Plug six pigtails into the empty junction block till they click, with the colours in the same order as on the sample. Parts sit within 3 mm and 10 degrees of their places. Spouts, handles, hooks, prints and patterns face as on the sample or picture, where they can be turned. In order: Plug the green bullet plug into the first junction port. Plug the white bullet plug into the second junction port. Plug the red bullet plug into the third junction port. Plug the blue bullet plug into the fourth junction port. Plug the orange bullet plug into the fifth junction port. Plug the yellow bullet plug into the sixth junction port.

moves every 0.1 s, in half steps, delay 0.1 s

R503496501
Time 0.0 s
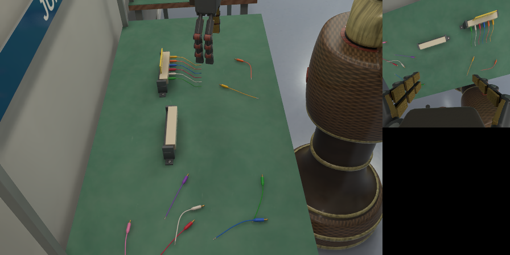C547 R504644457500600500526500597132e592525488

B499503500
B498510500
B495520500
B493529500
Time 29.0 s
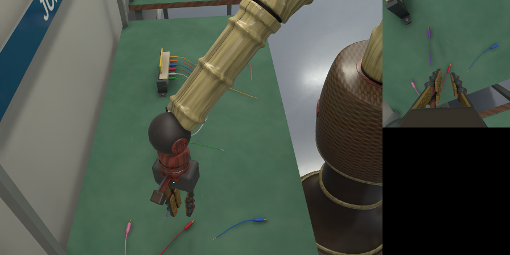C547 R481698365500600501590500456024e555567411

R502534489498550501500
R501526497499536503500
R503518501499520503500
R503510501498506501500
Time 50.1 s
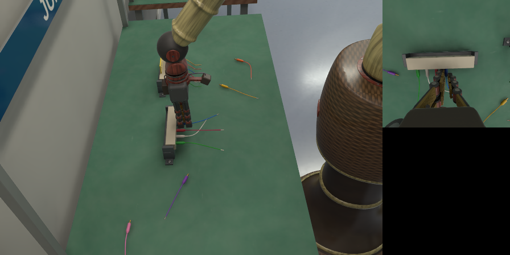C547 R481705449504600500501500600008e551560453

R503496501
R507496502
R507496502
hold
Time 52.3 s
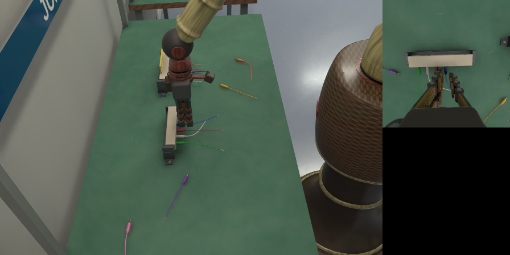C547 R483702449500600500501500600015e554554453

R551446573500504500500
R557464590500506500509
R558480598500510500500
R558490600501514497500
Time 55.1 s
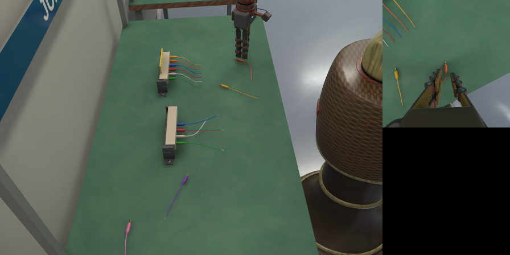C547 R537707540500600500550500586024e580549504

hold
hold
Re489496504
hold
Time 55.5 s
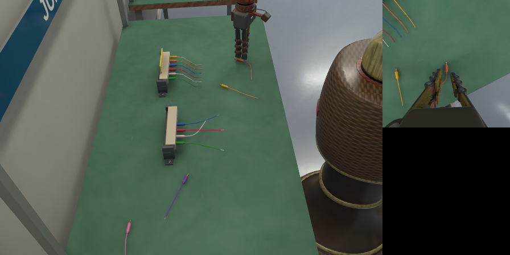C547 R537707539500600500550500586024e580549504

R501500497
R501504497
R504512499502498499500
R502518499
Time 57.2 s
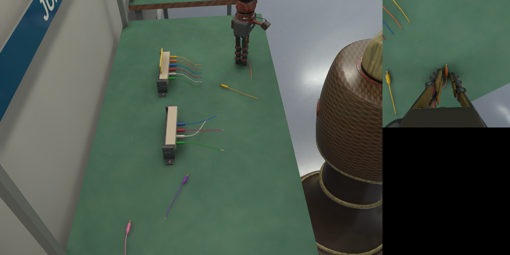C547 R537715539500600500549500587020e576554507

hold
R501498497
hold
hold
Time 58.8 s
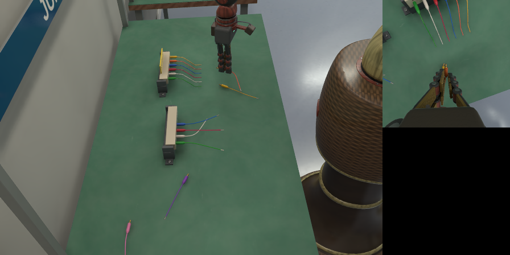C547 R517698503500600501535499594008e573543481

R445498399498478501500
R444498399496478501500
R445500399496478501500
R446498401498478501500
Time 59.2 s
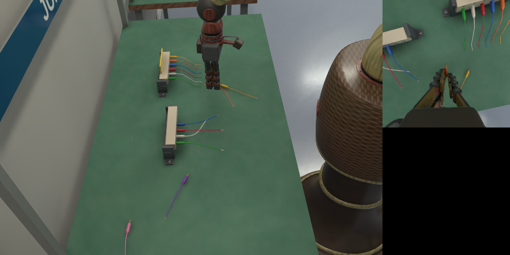C547 R505698482500600501520499598008e567545470

R445502403498480501500
R446506411498482501500
R453518430498486501500
R463526452498490501500
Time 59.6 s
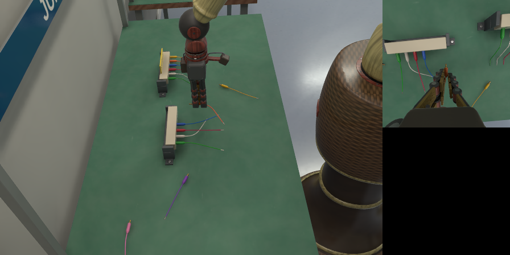C547 R493699461501600501505499600008e560549460

R476528477497494503500
R487522494
R494510502
hold
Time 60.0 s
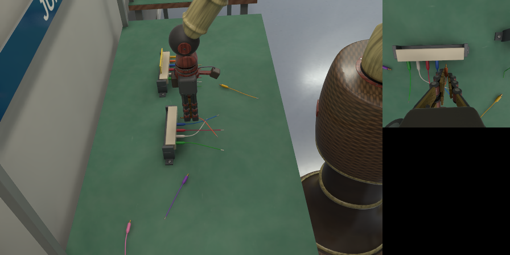C547 R486705455500600500500500600008e555554456

hold
hold
R503498501
hold
R506496504
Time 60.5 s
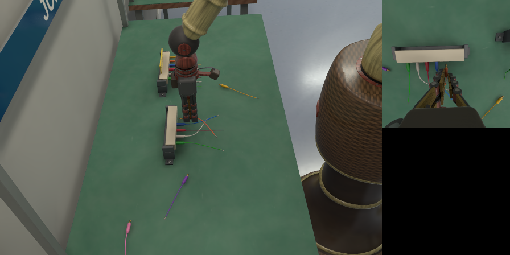C547 R486705455500600500500500600008e554555456

R506496504
hold
hold
R498498501
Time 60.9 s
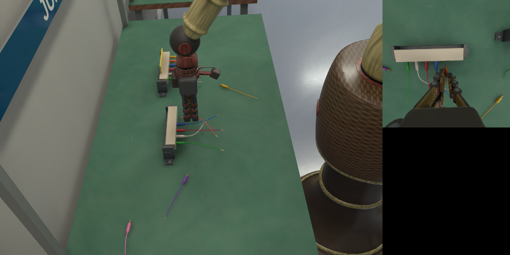C547 R487705455500600500500500600008e554555457

R496498501
R494496502
R496496501
R496496500
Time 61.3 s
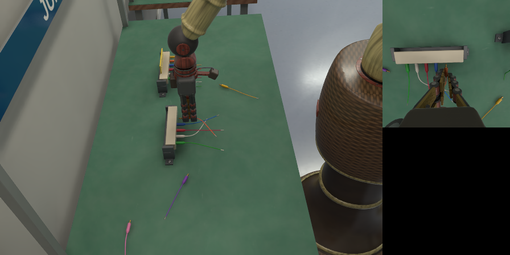C547 R485705455500600500500500600008e554555457

R494496500
R492494501
R492496501500500500500
R490496502
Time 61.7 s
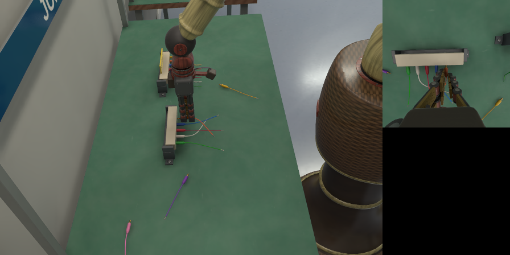C547 R484705455500600500500500600008e553556457

R488494502
R485494501
R484494502
R481492501
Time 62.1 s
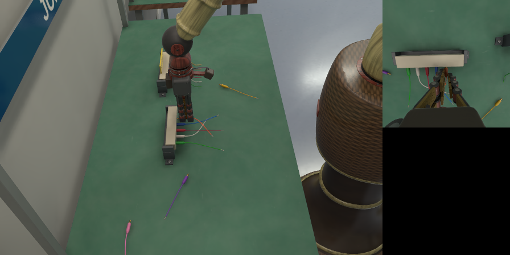C547 R483705455501600500500500600008e552557457

R477492502
R473492502
R471490502
R471490502
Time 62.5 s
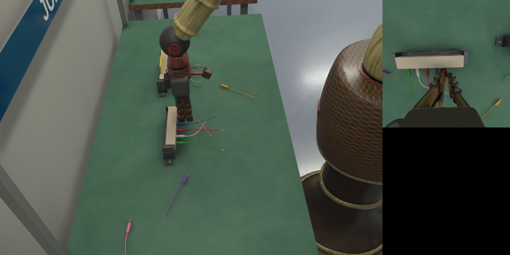C547 R482705455503600500500500600008e550558457

hold
R488494502
R496496501
R503498501
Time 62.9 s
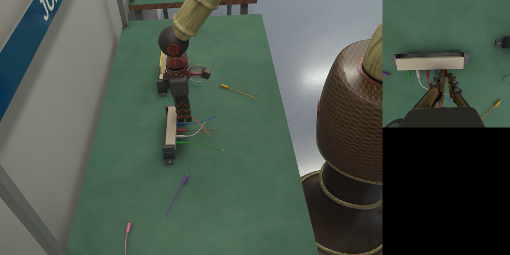C547 R481705455502600500500500600008e550559457

R507498502
R507498502
R507498502
hold
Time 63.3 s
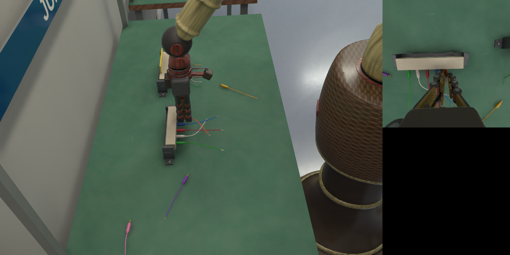C547 R481705455499600500500500600008e552557457

hold
R507498502500500500510
R507498502500500500507
hold
hold
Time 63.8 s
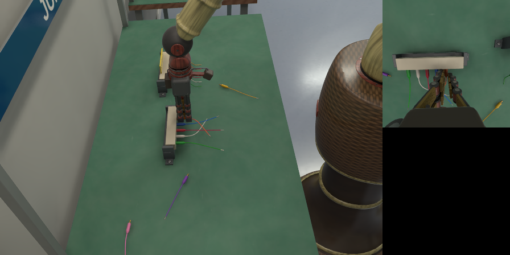C547 R481705455499600500500500600008e552557457

hold
hold
hold
hold
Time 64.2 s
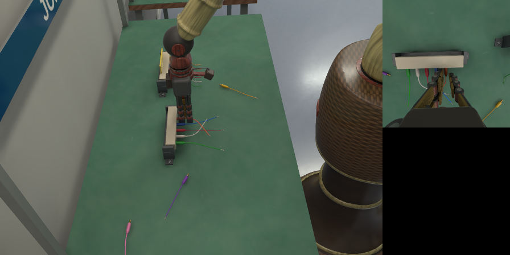C547 R482705455499600500500500600015e552557457

hold
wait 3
R503494501
hold
hold
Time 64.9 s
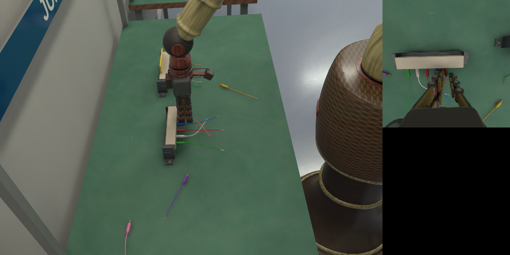C547 R482705455499600500500500600015e552557457

hold
R508482504
R515468507
R527454522500500500500
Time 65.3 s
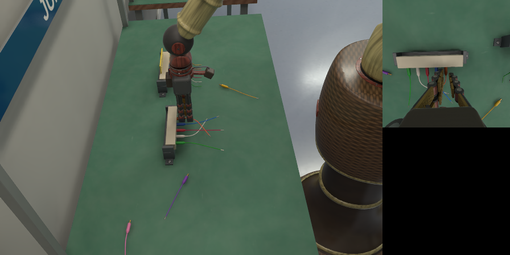C547 R483703455499600500500500600015e553556457

R543454542
R559464568499508498500
R571480587499516498509
R575492598500524500500
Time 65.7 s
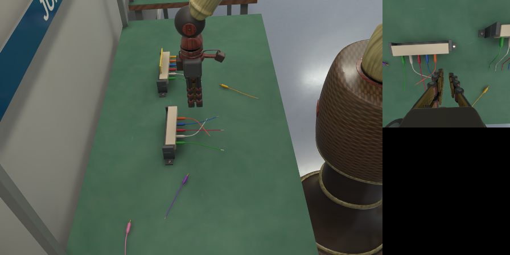C547 R493696466500600500504500600015e561548461

R577498599502532499500
R577502599502540499500
R575506598501544497500
R569514589501542497500
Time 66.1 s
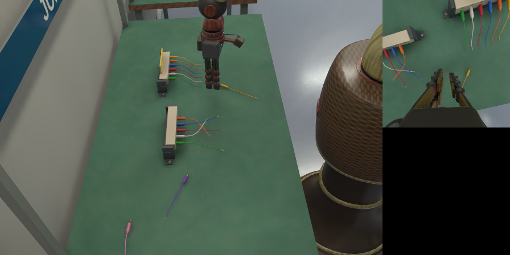C547 R508696486499600500528500596020e569543471

R558522577502536499500
R542532555502528499500
R528540535502522499500
R513534517502512499500
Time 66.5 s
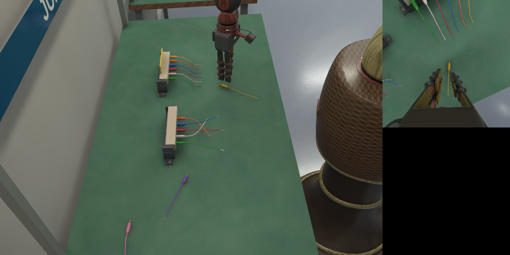C547 R519702500500600500551501586024e573543480

R506524504
R502510499
hold
hold
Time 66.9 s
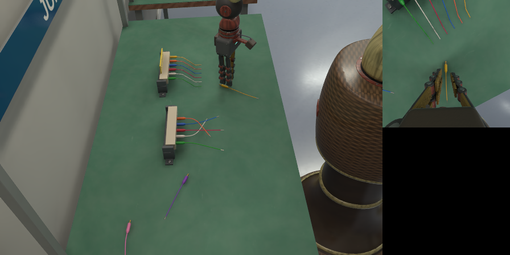C547 R520707502500600500554500584024e570547483

hold
R502504499
R500510500500502500500
R501518502
R501520502500502500500
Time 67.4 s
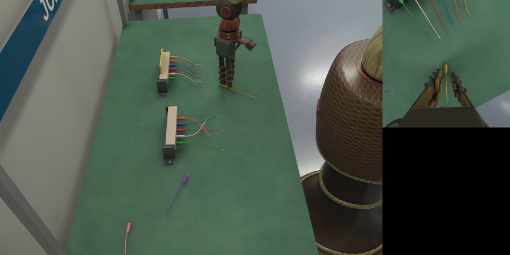C547 R520708501500600500554500584024e569548483

R503522501
R502520499
R502514499
R503508501499500503476
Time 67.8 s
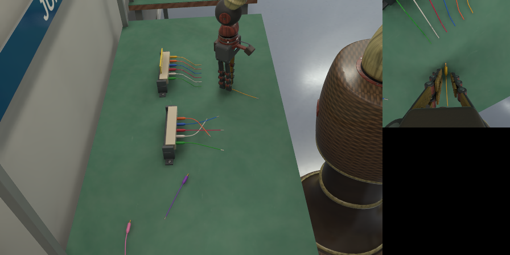C547 R520713502501600500555499584024e566551484

R504504500
R504502500
R502500499
hold
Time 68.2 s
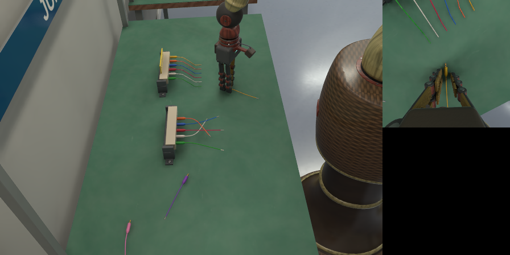C547 R520715502499600500555500584024e566552484

R502500499
R503500501
hold
hold
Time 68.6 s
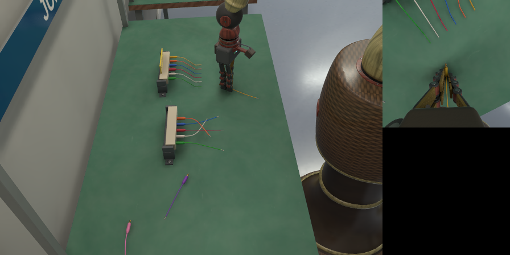C547 R520715501499600500555500584008e565553484

R502484499
R499468498
R493448488
R485436476
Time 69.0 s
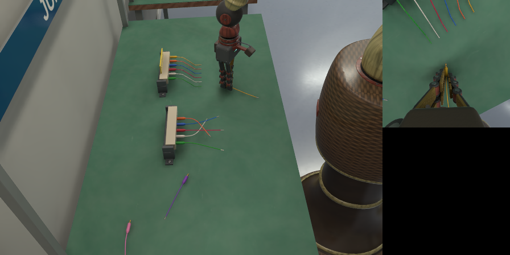C547 R519712501499600500555500584008e567551484

R469436456500494500500
R454446438499484498500
R442464419499474498500
R432478410500466500500
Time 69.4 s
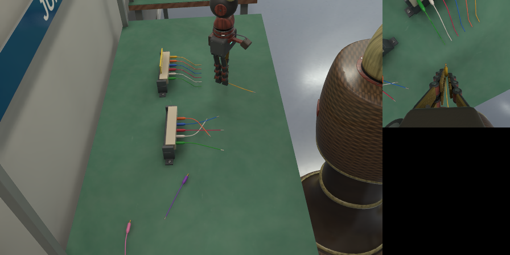C547 R514701493500600500550500586008e570544476

R433490405498460501500
R434496409498456501500
R438502419498458501500
R447510432499462503500
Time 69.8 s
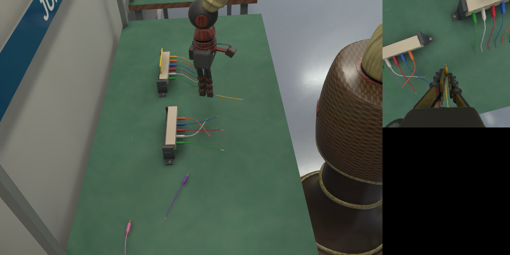C547 R499698473501600501524499597008e564547466

R457518452499470503500
R468526471498478501500
R479524489498488501500
R489518498
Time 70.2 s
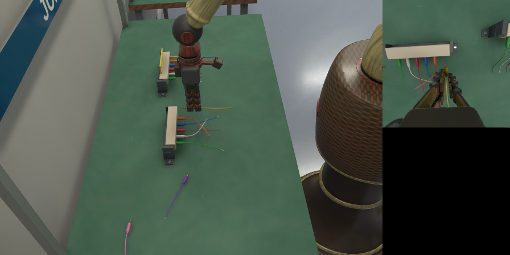C547 R489702462501600501502499600008e557553460

R496508501
hold
hold
hold
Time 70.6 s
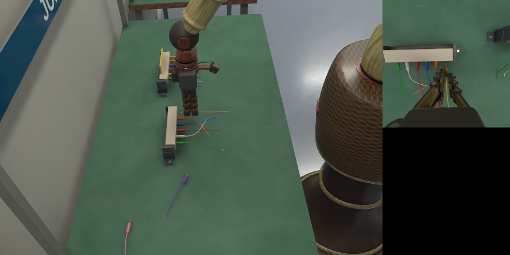C547 R487705462500600500500500600008e555555460

R498498501
R494498502
R492496501
R492496501
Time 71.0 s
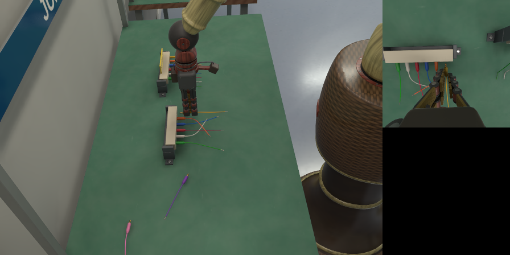C547 R486705462500600500500500600008e554555460

R492496501
R492496501
R490494502
R488494502
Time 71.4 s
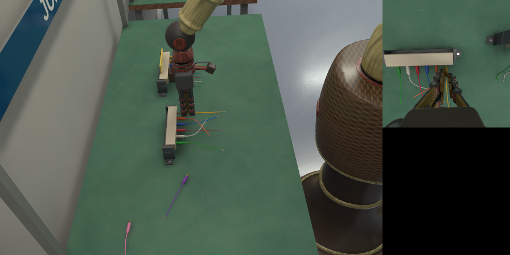C547 R484705462501600500500500600008e553556460

R484494502
R485494501
R482494503
R479492501
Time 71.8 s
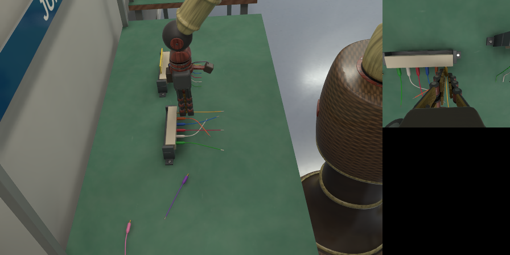C547 R483705462502600500500500600008e552557460

R475492503
R473492502
hold
hold
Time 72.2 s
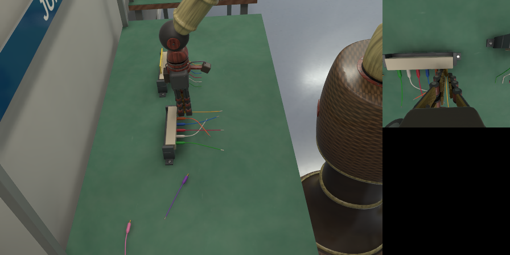C547 R482705462503600500500500600008e551559460

R490494502
R498496501
R504498500
R509498501
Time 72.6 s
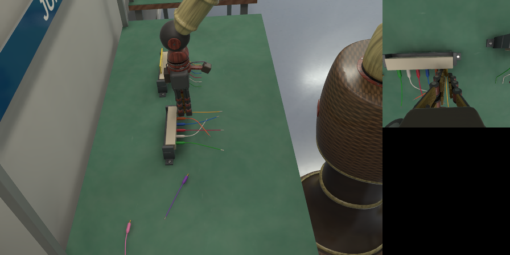C547 R482705462501600500500500600008e551558460

R509498501
R509498501
hold
hold
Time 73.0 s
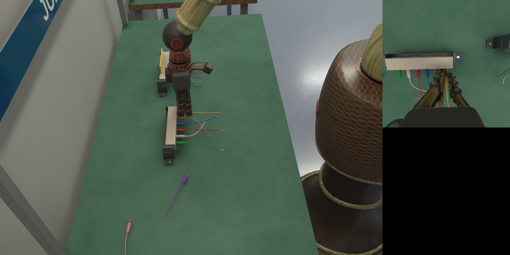C547 R482705462500600500500500600008e552557460

R504496500500500500500
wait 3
R504496500500500500510
R504496500500500500507
hold
hold
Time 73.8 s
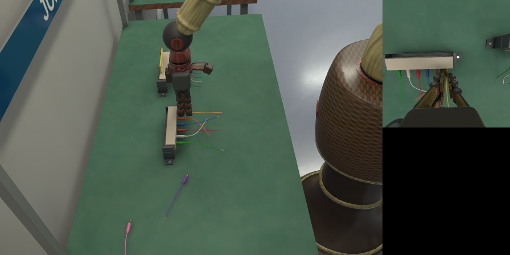C547 R482705462499600501500499600008e553557460

hold
hold
R503492503
R508480504
